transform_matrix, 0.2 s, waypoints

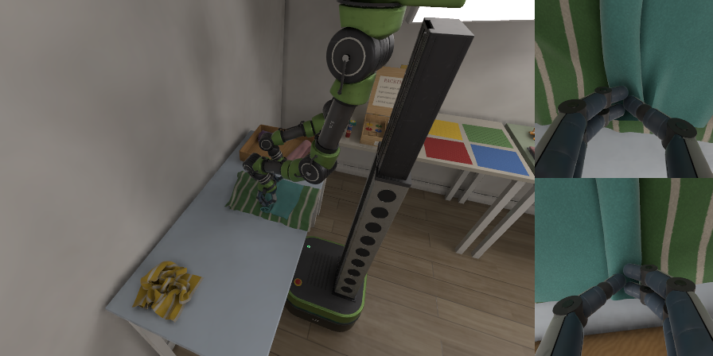R 379 -92 835, 5 0 -100, 100 0 5, 0, tips 0 -7 144, 12 8 146, -12 7 146. L 370 94 836, 5 0 -100, -100 0 -5, 0, tips 0 8 144, 12 -4 146, -12 -5 146. Base. Camera 52 902 1760, 27 -70 -66, -93 -36 0
right matrix: 0.000 0.999 0.054 0.379 1.000 -0.001 0.003 -0.092 0.003 0.054 -0.999 0.835; gripper: 0.000; thumb: 0.000 -0.007 0.144; index: 0.012 0.008 0.146; middle: -0.012 0.007 0.146
left matrix: 0.004 -0.999 0.054 0.370 -1.000 -0.004 0.002 0.094 -0.002 -0.054 -0.999 0.836; gripper: 0.000; thumb: 0.000 0.008 0.144; index: 0.012 -0.004 0.146; middle: -0.012 -0.005 0.146
base: 0.000 0.000 0.000

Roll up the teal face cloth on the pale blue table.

right matrix: 0.001 0.999 0.054 0.377 1.000 -0.001 0.004 -0.092 0.004 0.054 -0.999 0.836; thumb: 0.000 -0.007 0.145; index: 0.012 0.009 0.146; middle: -0.012 0.008 0.146
left matrix: 0.005 -0.999 0.054 0.368 -1.000 -0.004 0.003 0.093 -0.003 -0.054 -0.999 0.835; thumb: 0.000 0.009 0.145; index: 0.012 -0.005 0.146; middle: -0.012 -0.006 0.146
